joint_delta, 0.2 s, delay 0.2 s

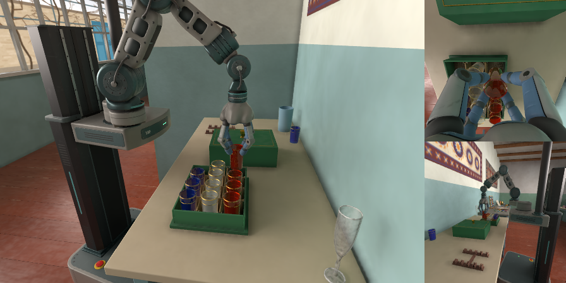R joints 43 -63 23 116 0 41 53, 508 12 153, 0 0 -100, 85 -53 0, 40, tips 0 -29 157, 30 0 157, 0 30 157, -30 0 157. Torso joints 565. Base. Camera 708 -690 481, -35 85 -39, 93 37 -2

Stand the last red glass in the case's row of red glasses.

R513485554496500450503485t500510496i488501495m501482492r515501495 B500500500
